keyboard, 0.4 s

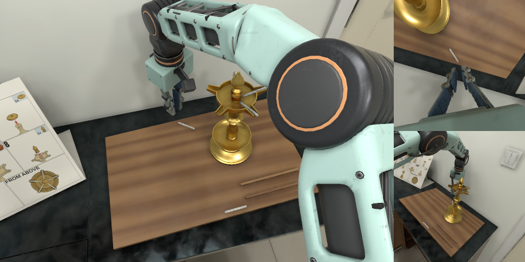R -92 560 455, -7 100 6, -67 0 -74, 14. Base. Camera 657, -4 83 55, 100 5 0

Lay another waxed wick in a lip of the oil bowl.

> a1 f41 k3 q14 l4
